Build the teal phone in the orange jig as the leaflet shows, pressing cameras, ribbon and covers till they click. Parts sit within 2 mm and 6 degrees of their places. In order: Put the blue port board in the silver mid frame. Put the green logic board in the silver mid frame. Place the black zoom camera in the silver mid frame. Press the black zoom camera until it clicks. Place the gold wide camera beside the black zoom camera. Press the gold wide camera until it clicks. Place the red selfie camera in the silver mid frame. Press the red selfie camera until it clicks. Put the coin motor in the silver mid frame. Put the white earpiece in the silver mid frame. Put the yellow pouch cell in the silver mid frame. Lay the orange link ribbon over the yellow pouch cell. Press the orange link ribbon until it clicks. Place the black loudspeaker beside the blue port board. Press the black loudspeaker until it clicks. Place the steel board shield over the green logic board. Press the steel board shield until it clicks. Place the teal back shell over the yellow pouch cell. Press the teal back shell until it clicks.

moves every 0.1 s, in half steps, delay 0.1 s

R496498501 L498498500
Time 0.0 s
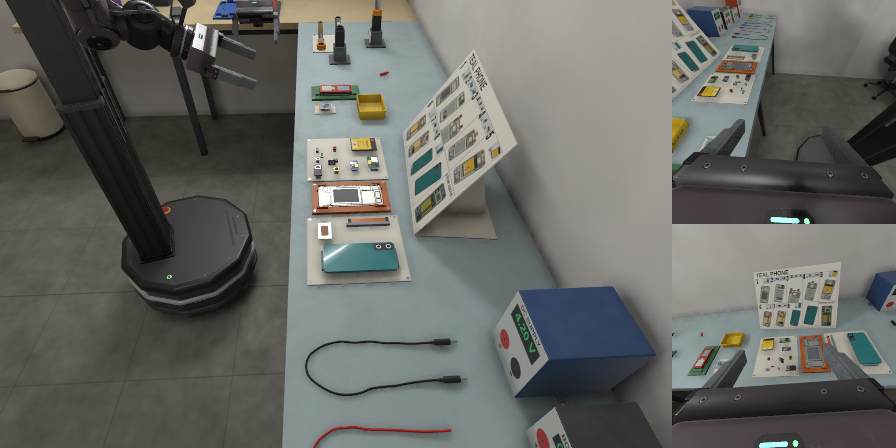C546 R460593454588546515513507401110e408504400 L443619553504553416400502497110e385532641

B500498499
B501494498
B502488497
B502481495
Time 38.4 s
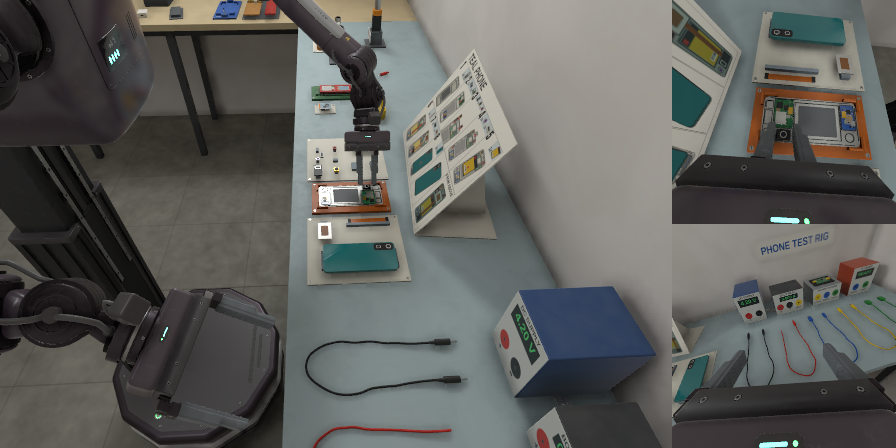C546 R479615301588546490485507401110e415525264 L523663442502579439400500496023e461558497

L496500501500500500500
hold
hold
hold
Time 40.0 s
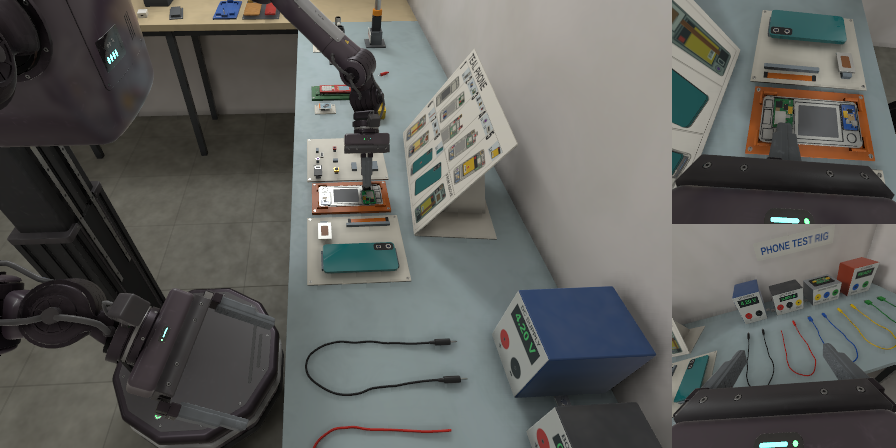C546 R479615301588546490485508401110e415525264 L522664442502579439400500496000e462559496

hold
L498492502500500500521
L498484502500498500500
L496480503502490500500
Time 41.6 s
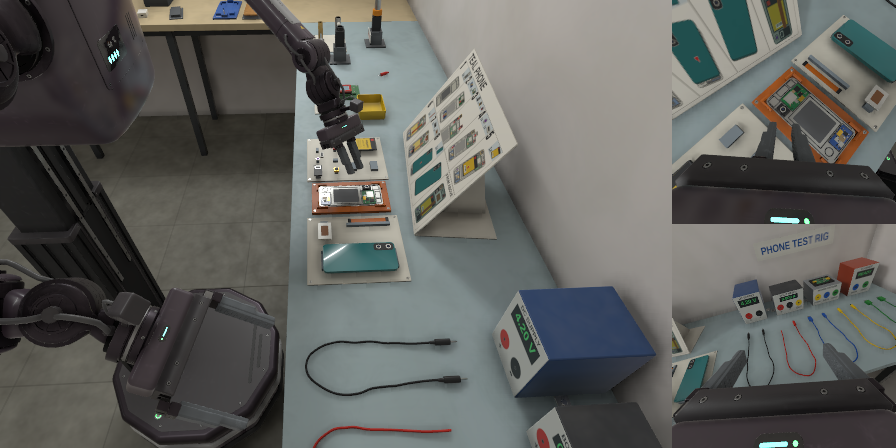C546 R479615301588546490485507401110e415525264 L515658450539583460429500430021e439557515

L484498517502464502500
L484498517502464502500
L482500517500464502500
L482502517501464504500
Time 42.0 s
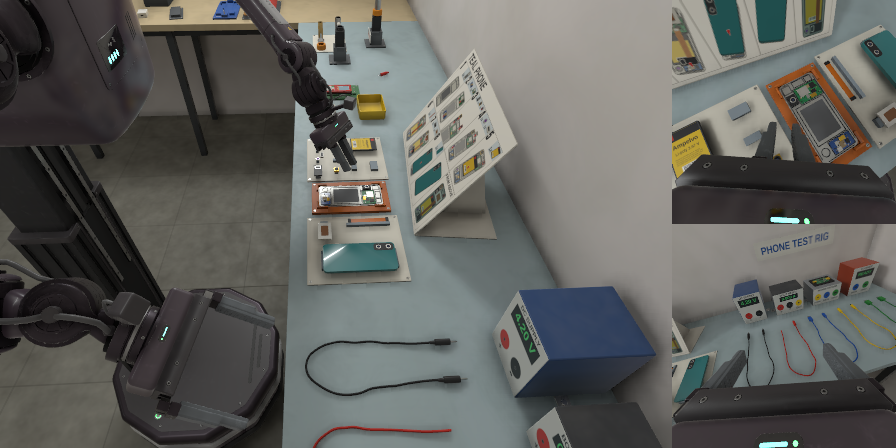C546 R479615301588546490485507401110e415525264 L512658454547584473451500413021e435557517

L482502517503464504500
L482502517502464502500
L480504517500464502500
L480508517500466502500
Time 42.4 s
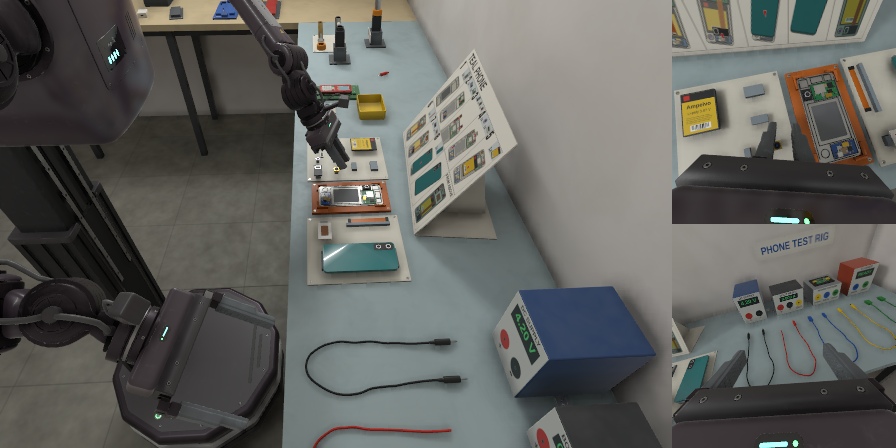C546 R479615301588546490485507401110e415525264 L508659458551585488477500403021e432558517

L484508515500470502500e509504495
L487508510500476502500e511504494
L491508507500484502500
L493510505500492502500
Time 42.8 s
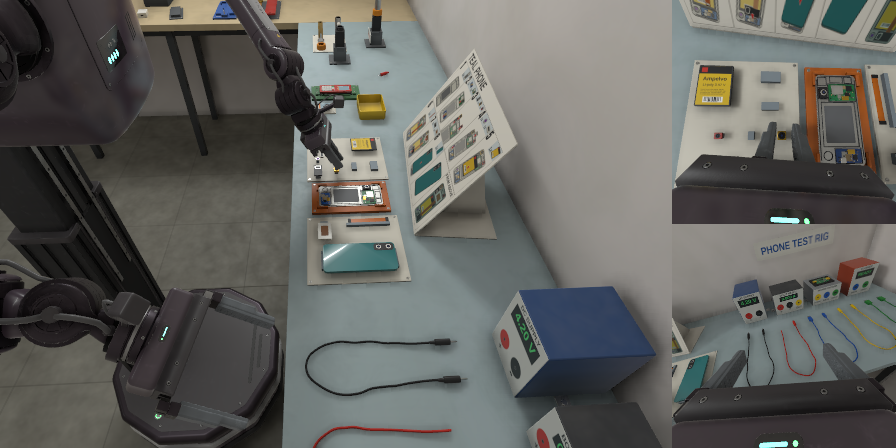C546 R479615301588546490485507401110e415525264 L505661461551586499498500400021e433559517

L496506503500496500500
hold
L498500500
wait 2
L498500500
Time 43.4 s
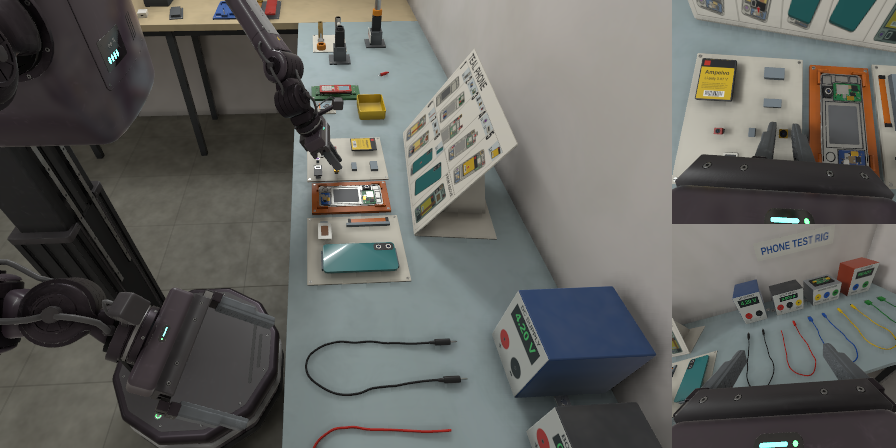C546 R479615301588546490485507401110e415525264 L505662461550586501501500400021e433560516

hold
L498500500
L498500500
hold
L498500500
hold
L498500500500498500500
L498500502500494500500
L498502502500490500500
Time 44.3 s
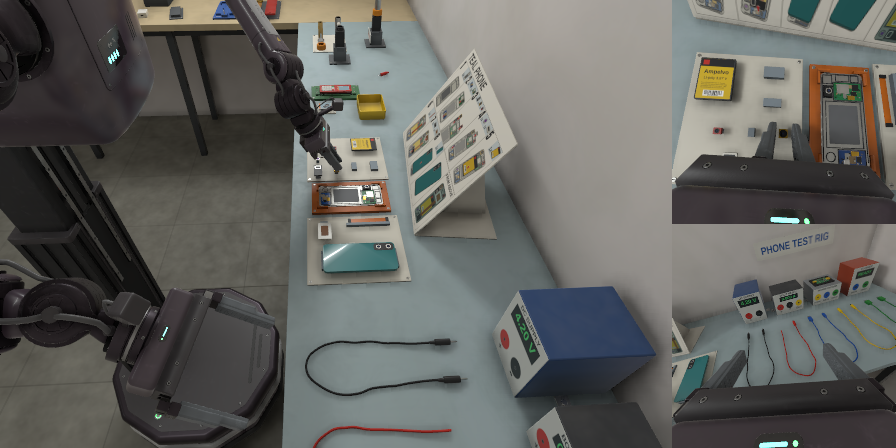C546 R479615301588546490485507401110e415525264 L505663461550586501502500400021e433560516

L498504500
L498506500
L498508502
L498506500
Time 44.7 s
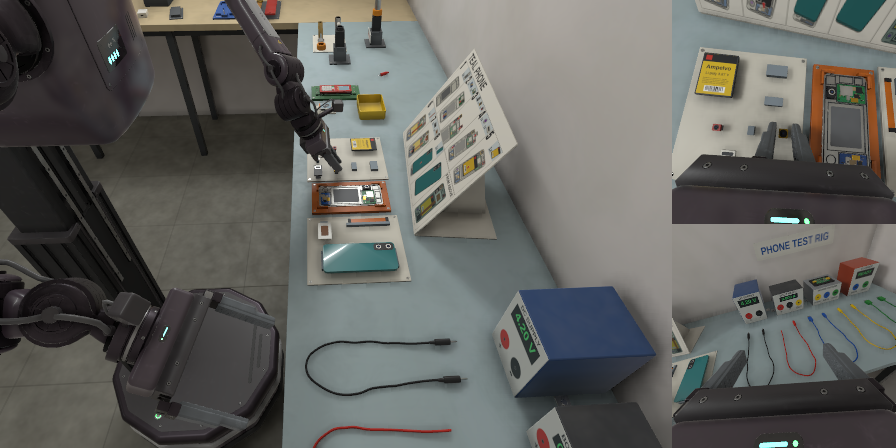C546 R479615301588546490485507401110e415525264 L505664461550586503506500400021e434561516

L498502500
hold
hold
L498498500500500500497
L498498500500500500496
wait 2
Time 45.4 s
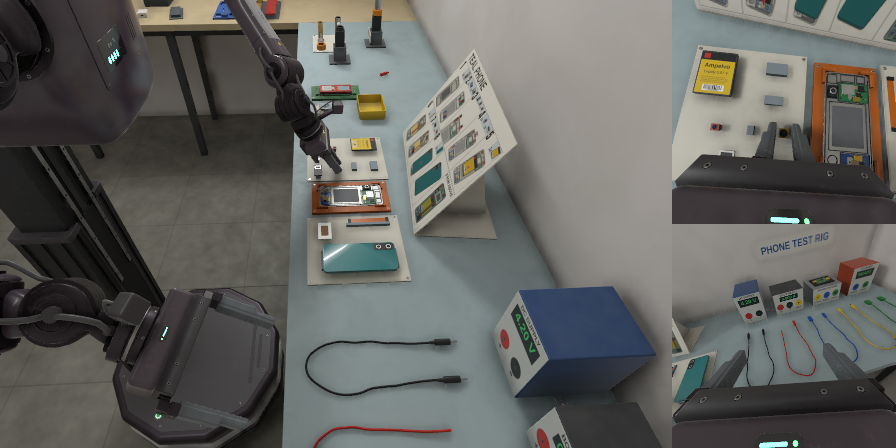C546 R479615301588546490485507401110e415525264 L505665461550586503506500400021e434562515

hold
L498500502500500500497
hold
L498500500500500500497
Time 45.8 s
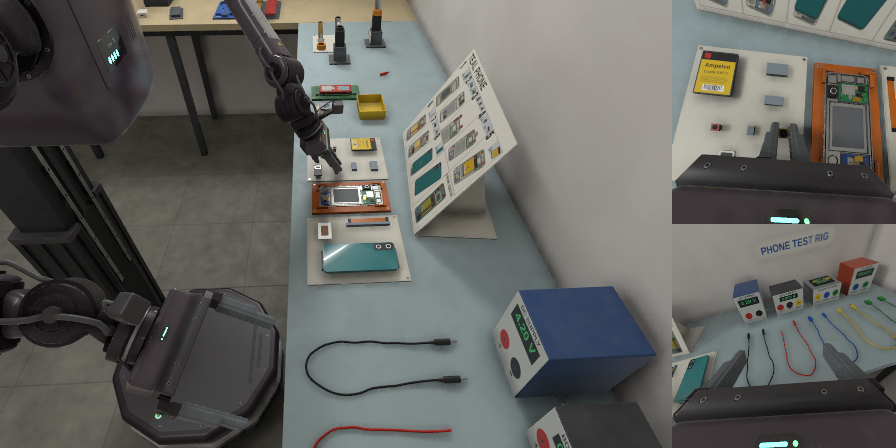C546 R479615301588546490485507401110e415525264 L505665461550587503506500400014e434562515

hold
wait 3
L498490500
L502482498
L517476489
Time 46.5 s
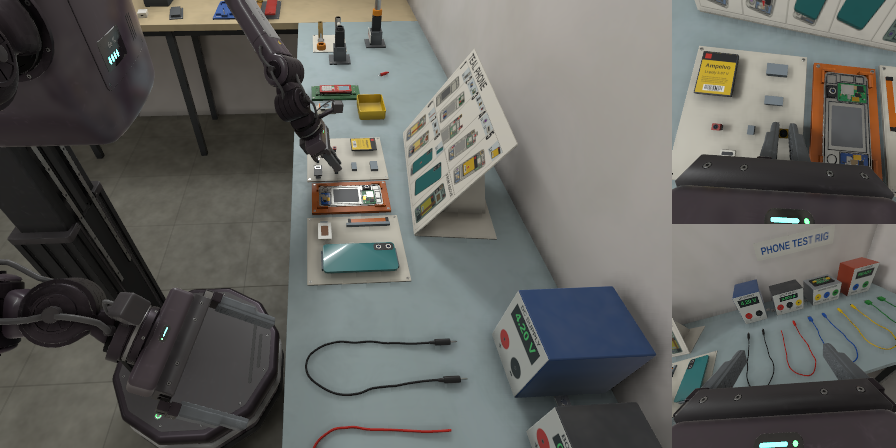C546 R479615301588546490485507401110e415525264 L505664461550587503506500400013e434561516

L535478476
L559482461
L573490448500502500500
L577498446
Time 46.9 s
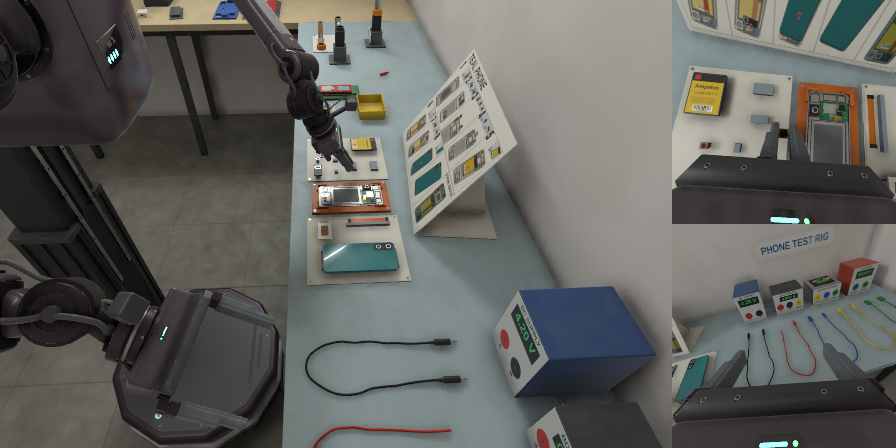C546 R479615301588546490485507401110e415525264 L515659454550586503506500400013e440563512

L567506451500502500500
L549512464
L531514477
L513512490
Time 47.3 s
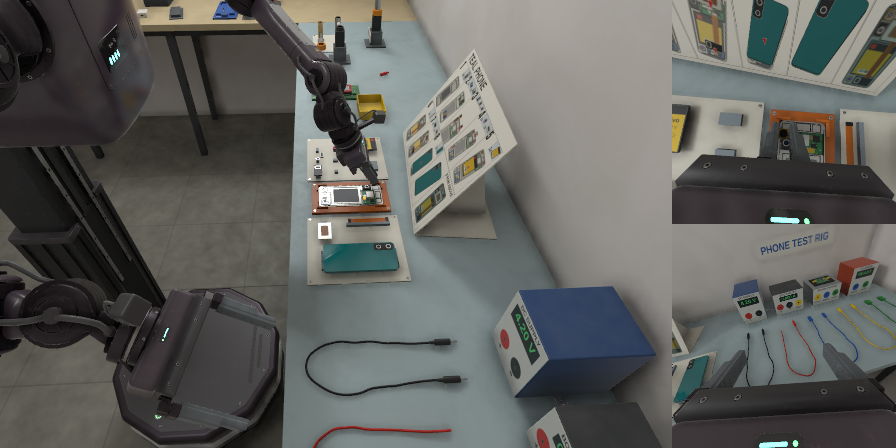C546 R479615301588546490485508401110e415525264 L528662445550587502505500400013e451568502

L504508499
hold
hold
hold
L498502500500502500500
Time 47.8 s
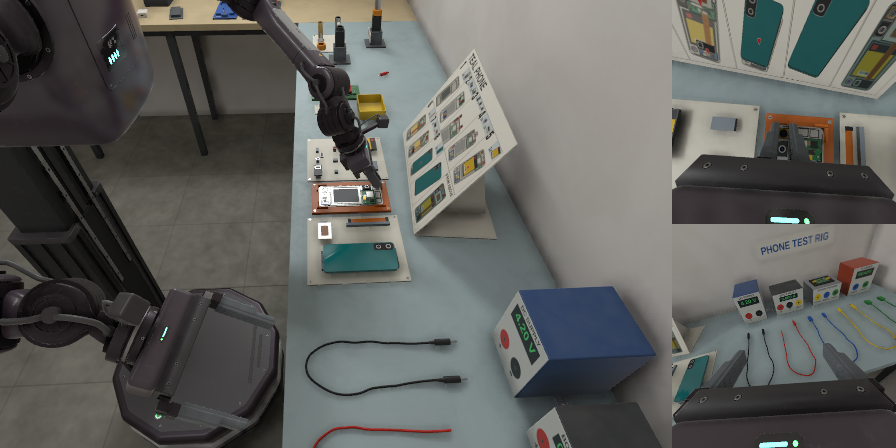C546 R479615301588546490485507401110e415525264 L530663444550587502505500400013e453570499

hold
L498504500
L498504500
L498504500
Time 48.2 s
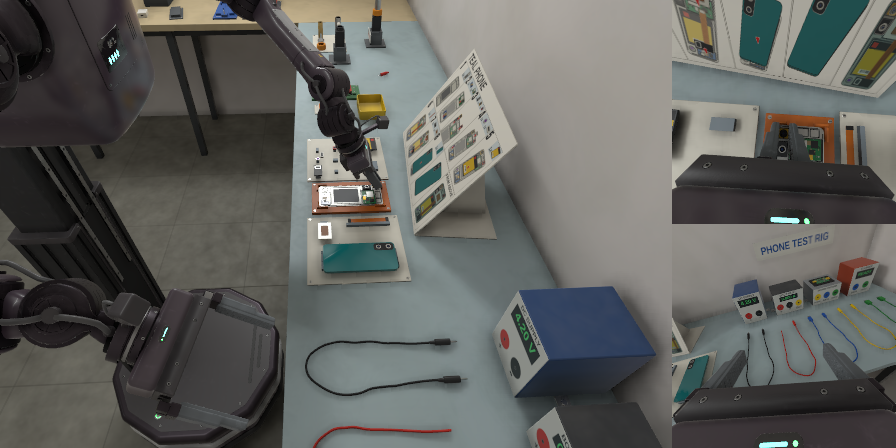C546 R479615301588546490485507401110e415525264 L530664444550587502504500400013e453570499

L498502500
hold
hold
L496502503500500500504
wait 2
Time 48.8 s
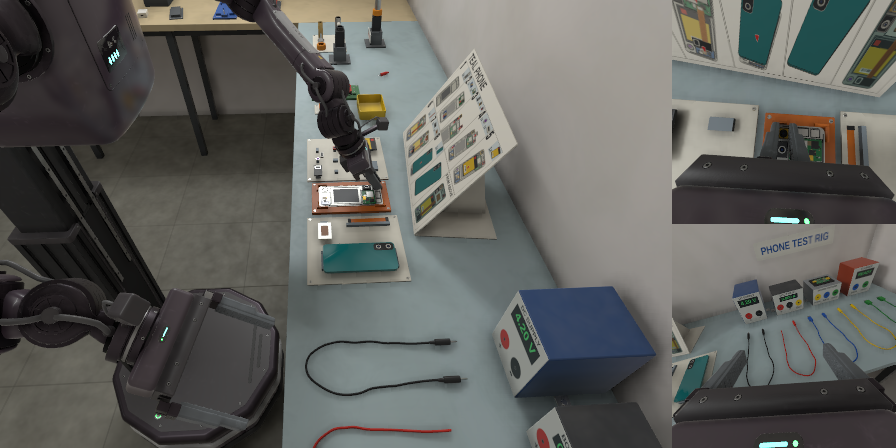C546 R479615301588546490485508401110e415525264 L530665444550586502504500400013e453570499

hold
L498500502
hold
L498498502
L498492502
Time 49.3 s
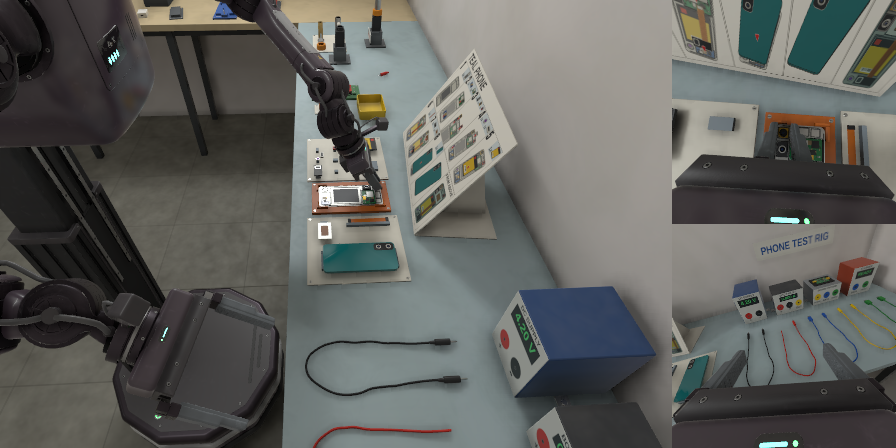C546 R479615301588546490485508401110e415525264 L530665444550587502504500400017e453570499

L498488500
L500490500
hold
hold
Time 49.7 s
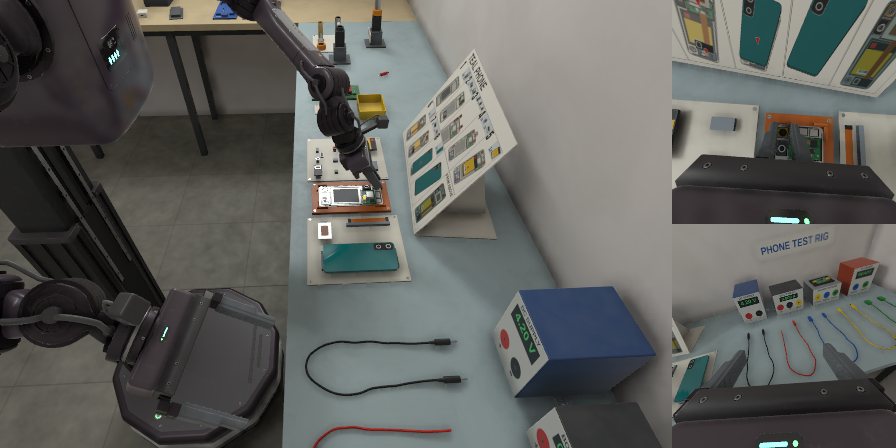C546 R479615301588546490485508401110e415525264 L530663444550587502504500400017e453570499

L498498502
hold
hold
hold
L498498500500500500483
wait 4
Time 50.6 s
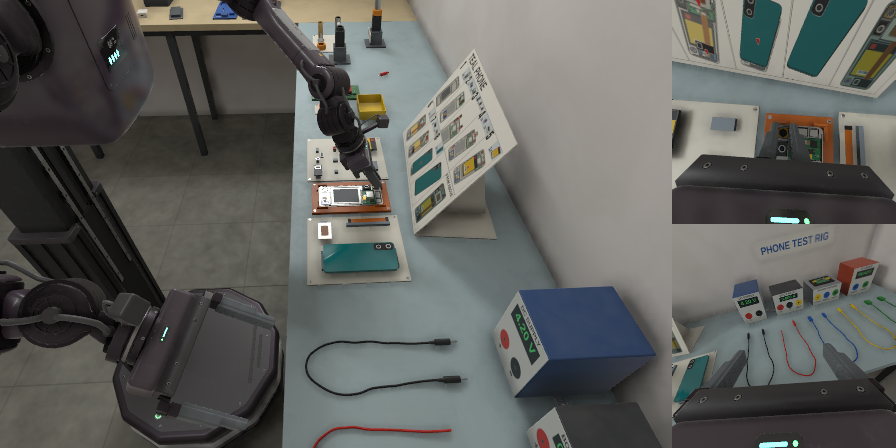C546 R479615301588546490485507401110e415525264 L530663444550587502504500400007e453569499

hold
L498500502
L500502502
L500506502
L500510500
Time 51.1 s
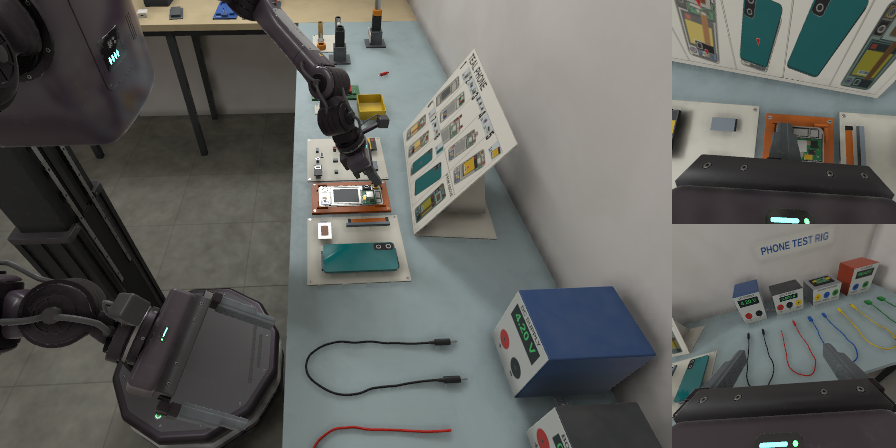C546 R479615301588546490485508401110e415525264 L530663444550587502504500400000e453570499

L498512500
L498514500
L498514500
hold
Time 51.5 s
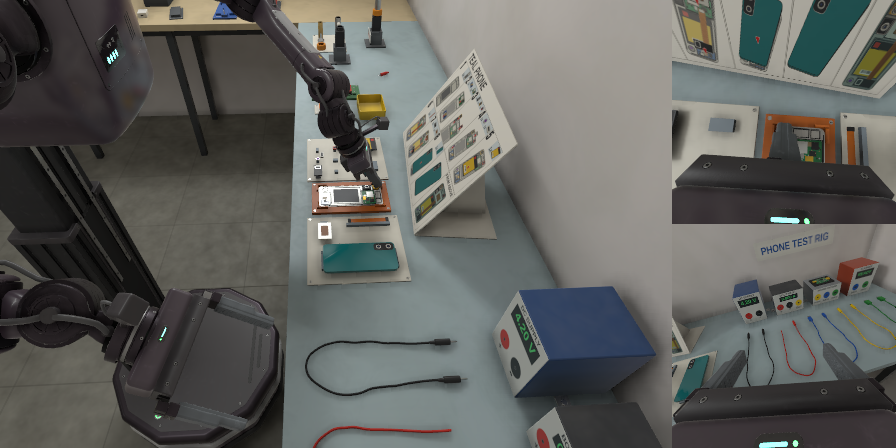C546 R479614301588546490485508401110e415525264 L530664444550586502504500400000e453570498

hold
L498508500
L498504500
L498502500
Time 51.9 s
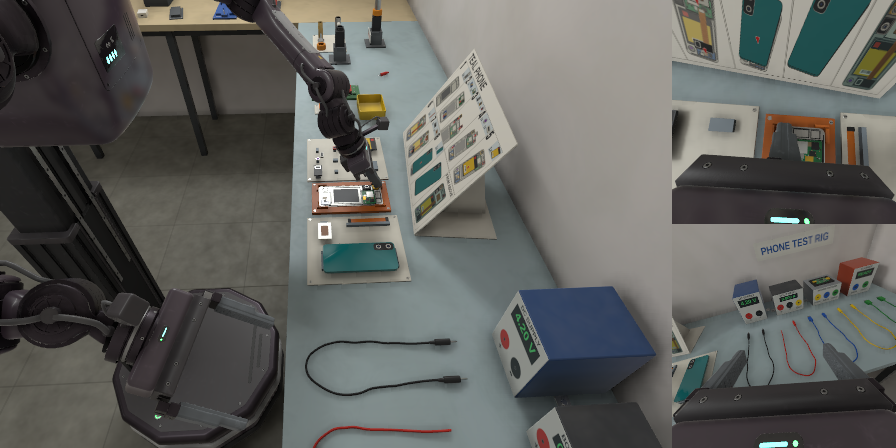C546 R479615301588546490485508401110e415525264 L530664444550586502504500400000e453570498

hold
hold
L498494500500500500519
L497484505
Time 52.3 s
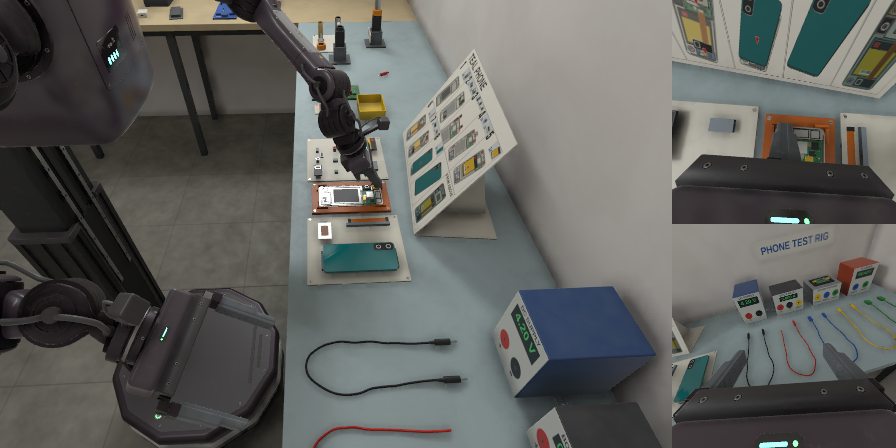C546 R479615301588546490485507401110e415525264 L530664444550587502504500400000e453570498

L489478518
L475480536
L460482559
L451486574500498498500
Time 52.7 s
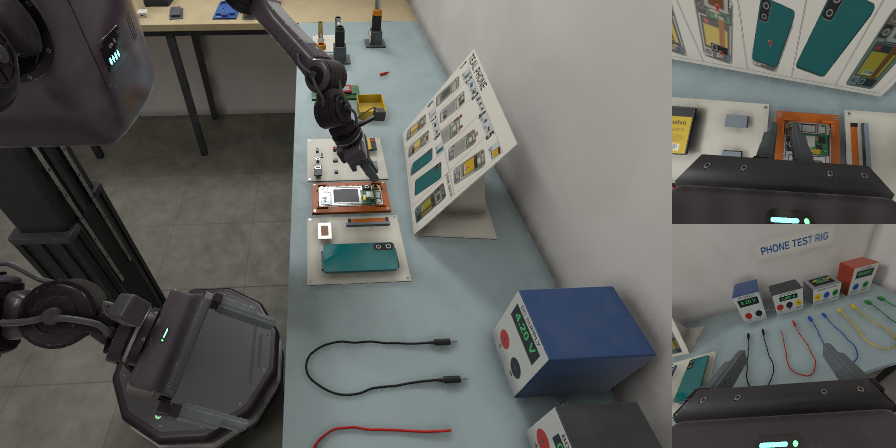C546 R479615301588546490485508401110e415525264 L527660449550587502504501400019e450568503

L448492581
L448496581
L448498583
L450502581
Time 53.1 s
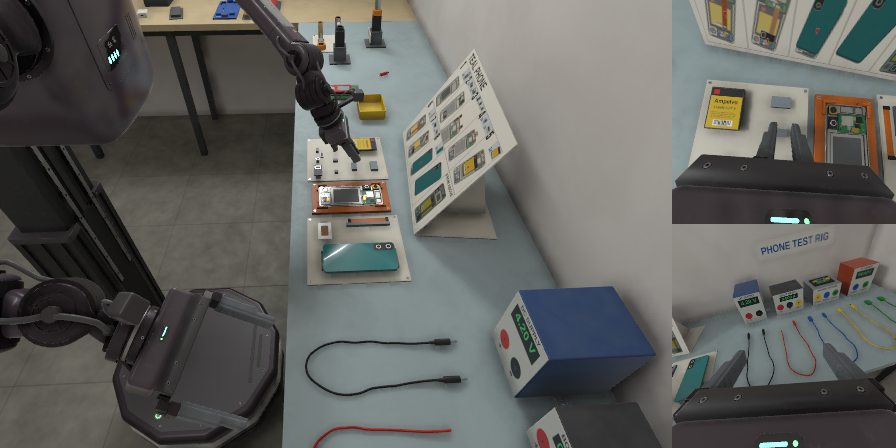C546 R479615301588546490485507401110e415525264 L515659467550586503505501400019e437561514

L453504574500498500500
L455508565
L465512552
R498500500 L477514534
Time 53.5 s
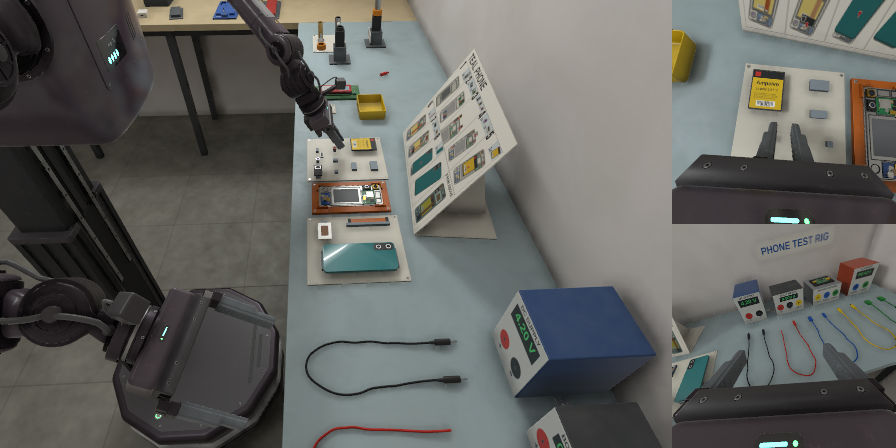C546 R479614301588546490485507401110e415525264 L506660483550586503506501400019e425554521

L489512518
L495508507
hold
hold
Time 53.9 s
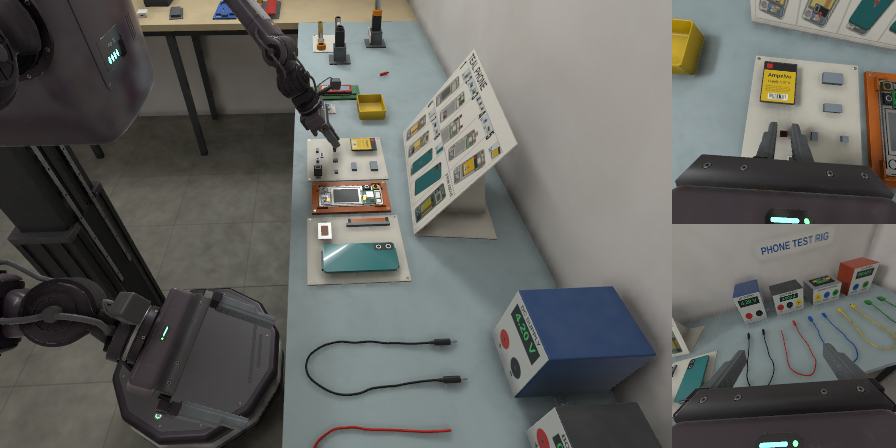C546 R479615301588546490485507401110e415525264 L504663486550586503506500400019e422553522

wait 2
L498506500
L500512500
L498510500
L498506500
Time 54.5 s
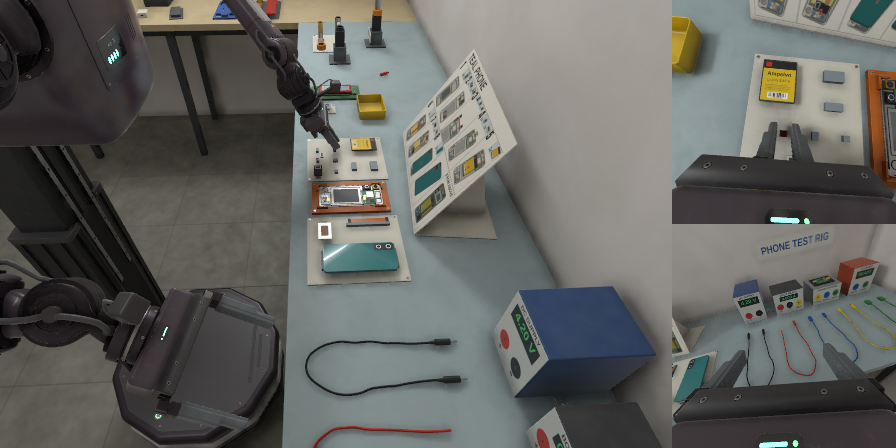C546 R479615301588546490485507401110e415525264 L504664486550586503506500400019e423554521

L498502500500498498500
hold
hold
hold
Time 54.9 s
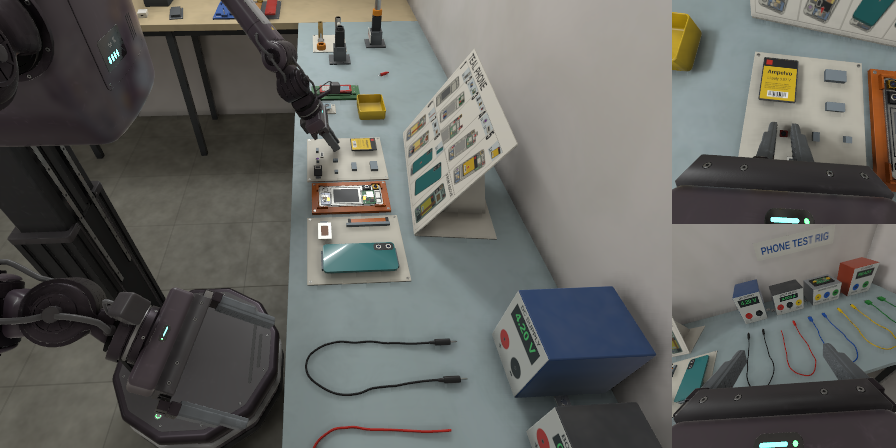C546 R479615301588546490485507401110e415525264 L504665486551586504506500400019e423555521

hold
L500498500500500500497
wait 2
L498500500500500500496
hold
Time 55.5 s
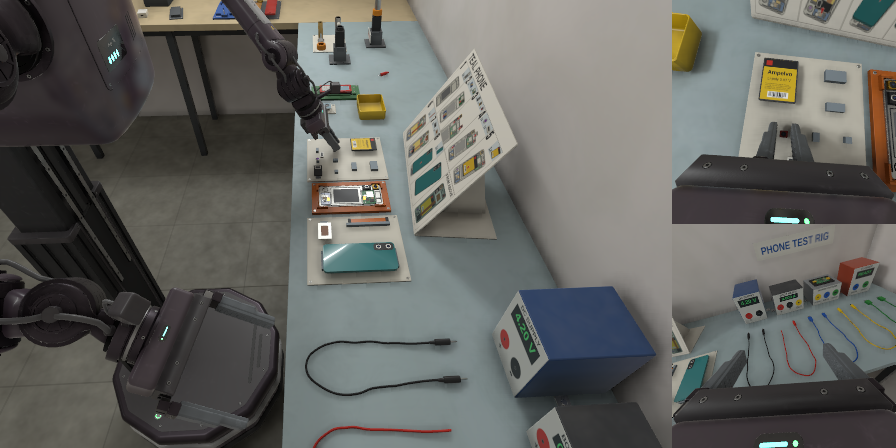C546 R479615301588546490485507401110e415525264 L504665486551586504507500400018e423554521

L498498500500500500497
hold
L498498500500500500497
hold
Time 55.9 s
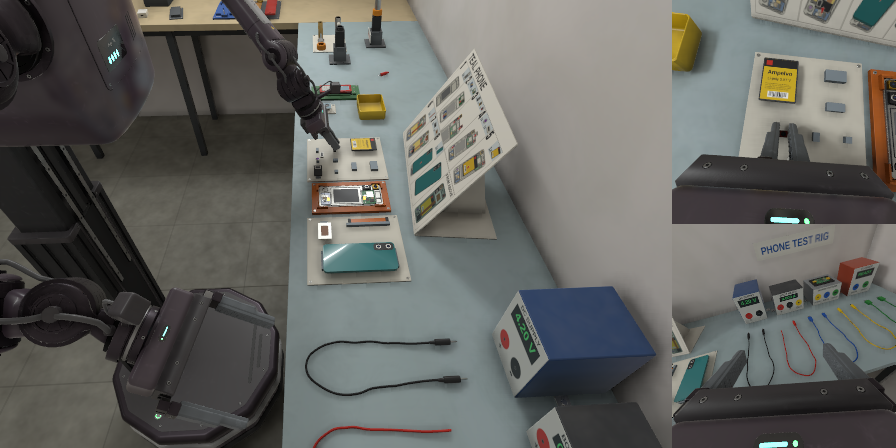C546 R479615301588546490485507401110e415525264 L504665486551586504507500400011e423554521

hold
L500500500500500500496
L498500500500500500508
L498498498
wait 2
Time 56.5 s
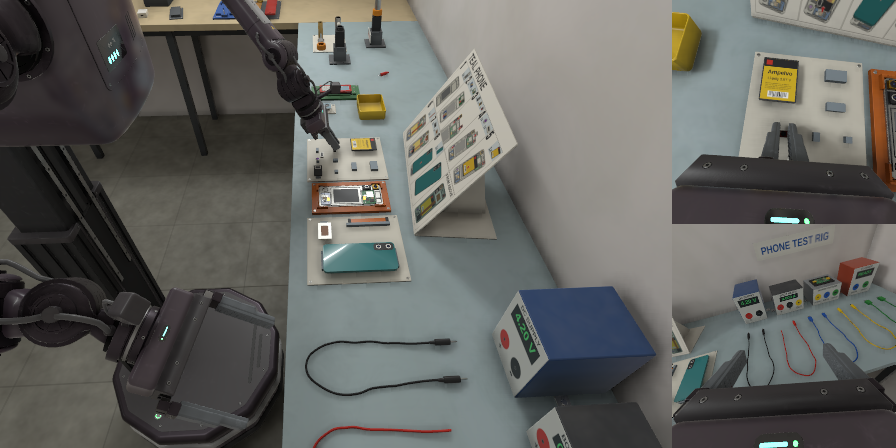C546 R479615301588546490485507401110e415525264 L504665486550586504507500400010e423555521

hold
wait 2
L498490500
L500482498
L507480483
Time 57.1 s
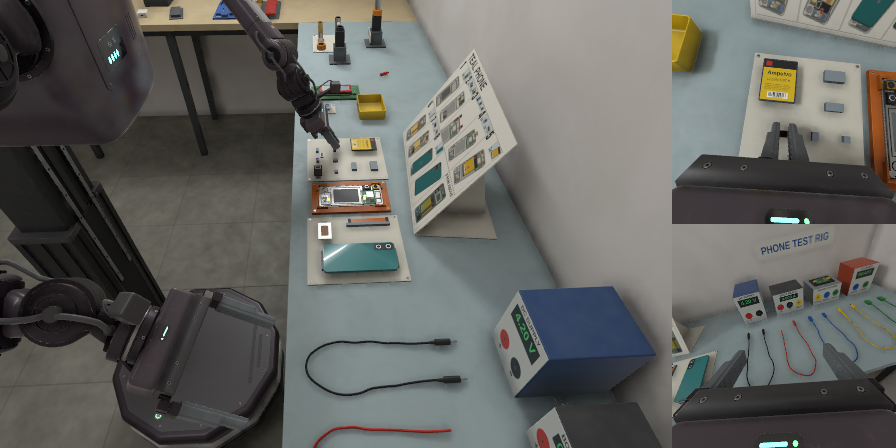C546 R479615301588546490485507401110e415525264 L504664486551586504507500400011e423554521

L519482463e523502494
L531484439
L539488421500502500500
L542492415
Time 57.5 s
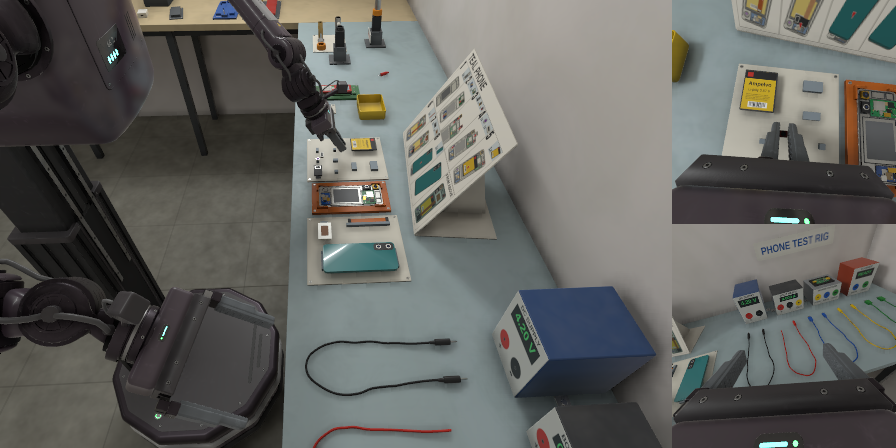C546 R479615301588546490485507401110e415525264 L509660476551586503506500400011e427555520

L542494415
L542496415
L542498417
L542500417
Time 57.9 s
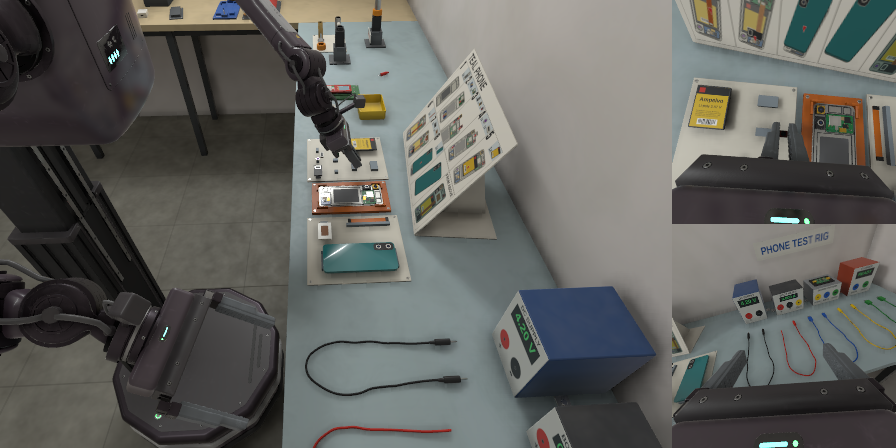C546 R479615301588546490485507401110e415525264 L519659456551586503506500400011e440563512

L540502417e560528440
L537506422
L534508430
L524510448500502500500
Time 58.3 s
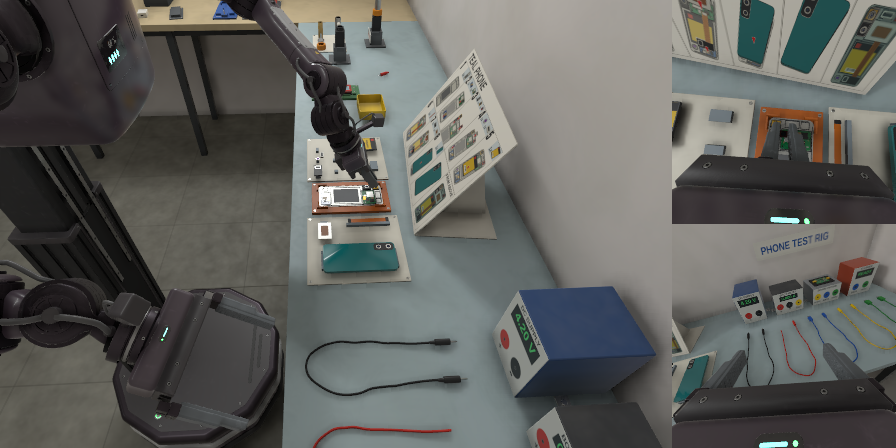C546 R479615301588546490485507401110e415525264 L528661438550586503506500400011e453569499

L515512465
L507510483
L501506496
hold
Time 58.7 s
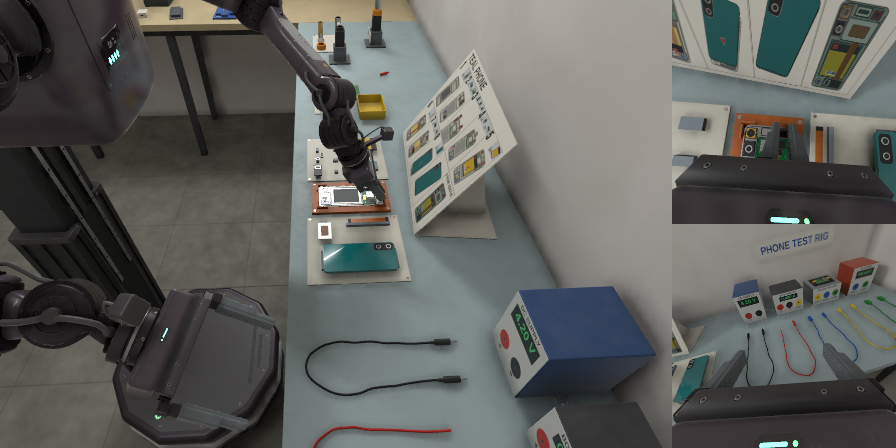C546 R479615301588546490485507401110e415525264 L531663431550586503505501400011e457573491

L498500502
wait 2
L498500500
L498502500
L498504502
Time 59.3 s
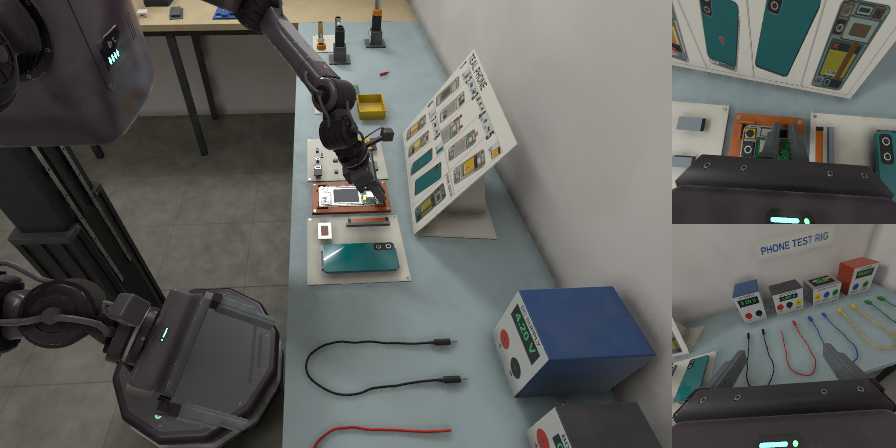C546 R479615301588546490485508401110e415525264 L531664431550586503505500400011e457573491

L498506502
hold
L496502503
L496502503
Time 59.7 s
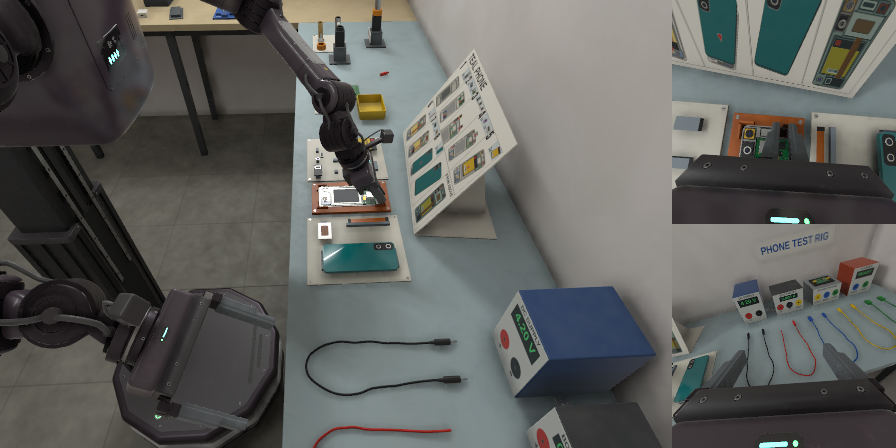C546 R479615301588546490485508401110e415525264 L532665431550586503505500400011e458573491

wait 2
L498500500500500500510
L498500500500500500505
hold
L498500502
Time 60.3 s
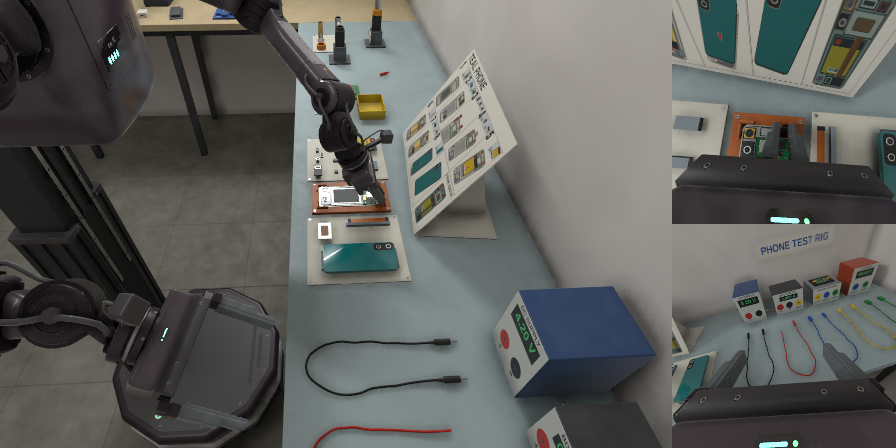C546 R479615301588546490485508401110e415525264 L531665432551586503505501400015e457573491

hold
hold
L500496498
L500492498
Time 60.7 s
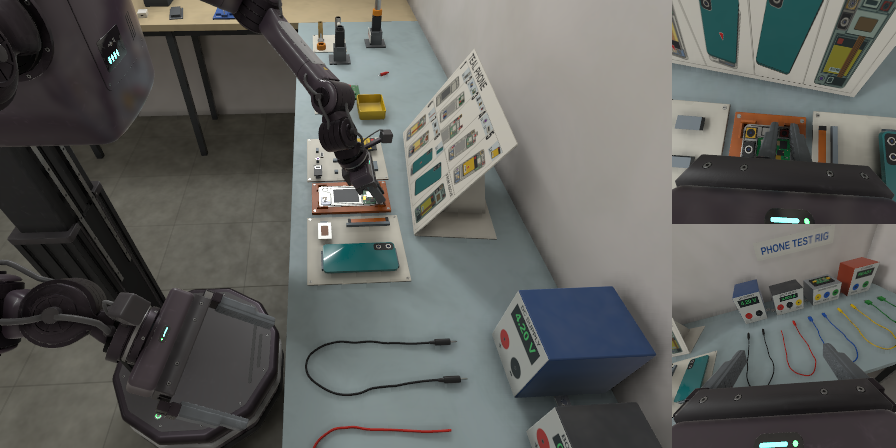C546 R479615301588546490485508401110e415525264 L531665432550586503505501400016e457573491

L500488498
hold
L498494502
hold
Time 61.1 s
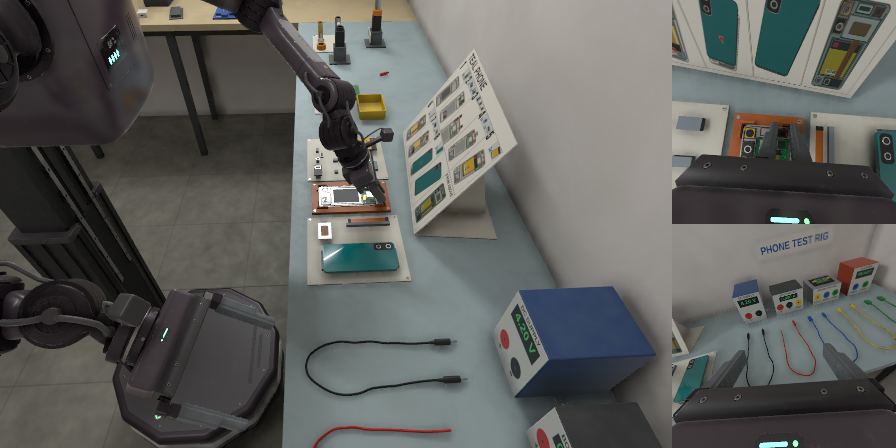C546 R479615301588546490485508401110e415525264 L531664431550586503505501400016e457573491

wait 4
L498498502
hold
hold
hold
L498498502500500500484
hold
hold
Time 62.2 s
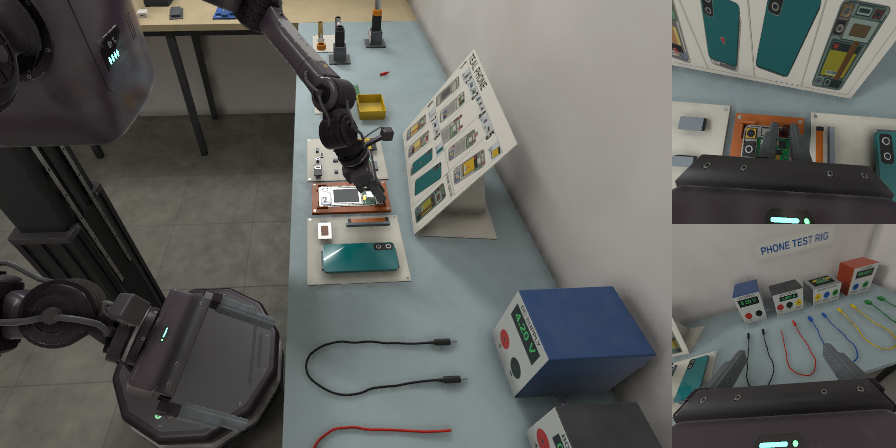C546 R479615301588546490485508401110e415525264 L531663432550586503505501400016e457573491

hold
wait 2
L498500502
L500504502
L500508502
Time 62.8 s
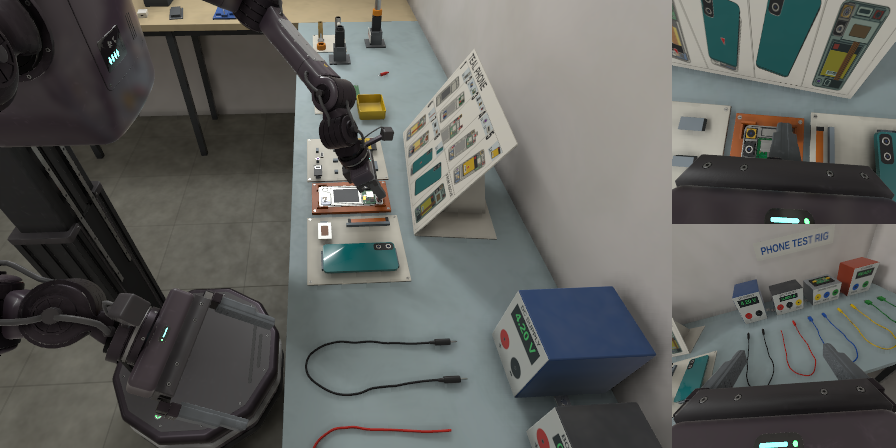C546 R479615301588546490485508401110e415525264 L531663432550586503505501400000e457573491

L498512500
L496512501
L496514501500500500500
L496514503
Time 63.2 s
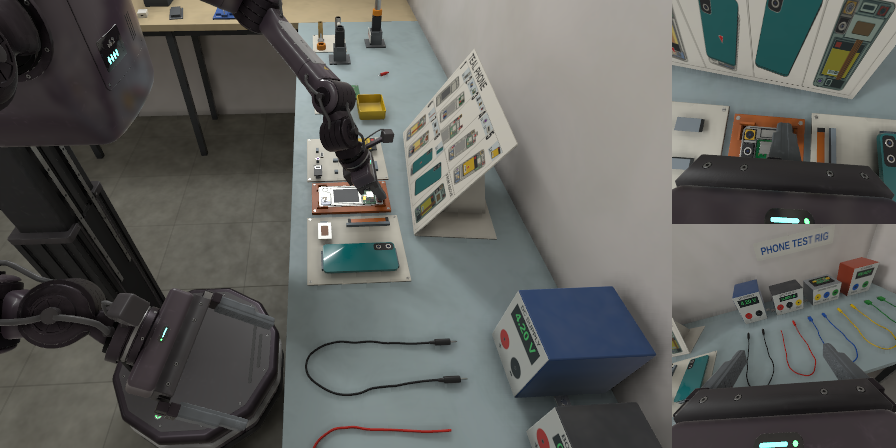C546 R479615301588546490485508401110e415525264 L532665432551586503505501400000e458573491

hold
L496510503
L496504503
L496502503
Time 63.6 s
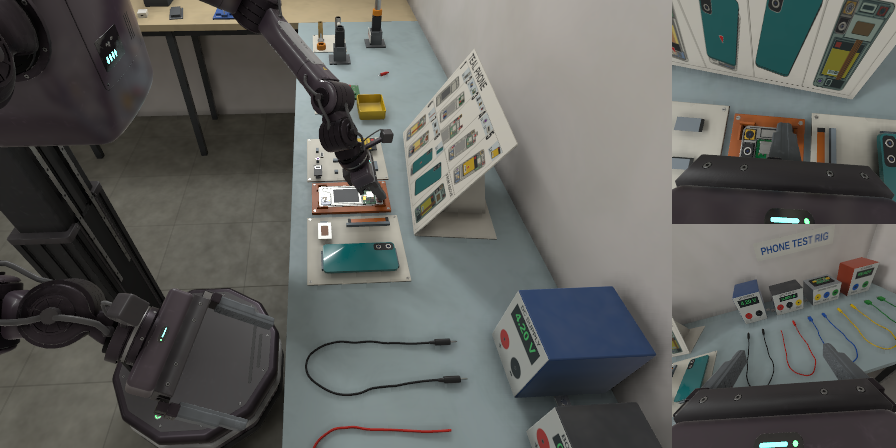C546 R479615301588546490485508401110e415525264 L532665432551586503505501400000e458573491

L496500503
hold
hold
L496492501500500500519
